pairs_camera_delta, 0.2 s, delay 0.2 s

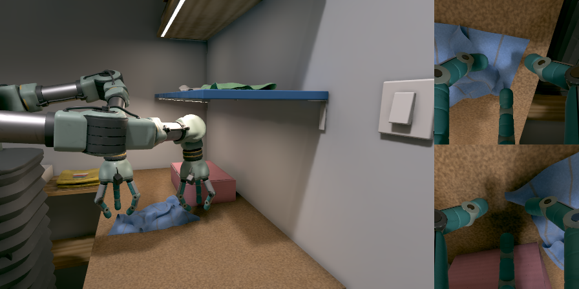R -61 187 856, 8 97 23, -85 -6 53, 47, tips 0 -32 147, 27 16 147, -27 16 147. L -284 187 780, -1 99 17, -60 13 -79, 47, tips 0 31 147, 27 -16 147, -27 -16 147. Base. Camera 385, 1 -99 -17

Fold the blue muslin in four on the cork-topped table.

R: position x=+21 y=+18 z=+11 rotation rx=+1.5 ry=+0.7 rz=-4.2 grip=+1 thumb thumb_x=+0 thumb_y=+0 thumb_z=+0 index index_x=-1 index_y=+0 index_z=+0 middle middle_x=+0 middle_y=+0 middle_z=+0 | L: position x=+0 y=+0 z=+0 grip=+1 thumb thumb_x=+0 thumb_y=+0 thumb_z=+0 index index_x=+0 index_y=+0 index_z=+0 middle middle_x=+0 middle_y=+0 middle_z=+0 | base forward=+0 left=+0 turn_left=+0.0
